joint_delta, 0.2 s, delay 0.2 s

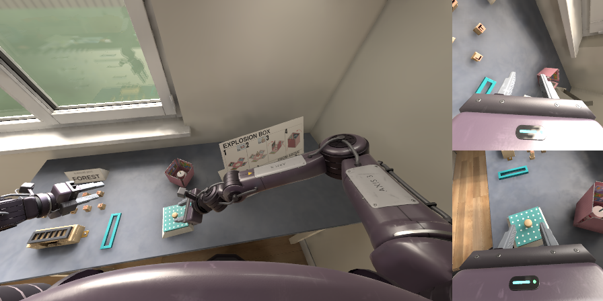R joints 75 15 -115 105 -17 -15 -105, 323 182 94, 2 71 -70, 100 -3 0, 50. L joints 92 118 -116 106 -31 22 -52, 381 496 155, 63 -34 -69, 46 -55 70, 51. Torso joints 840. Base. Head 0 50. Camera 131 4 696, 64 0 -77, 0 -100 0

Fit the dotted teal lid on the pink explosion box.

R494493499490503501497500 L500499500499500501500500 B500500500
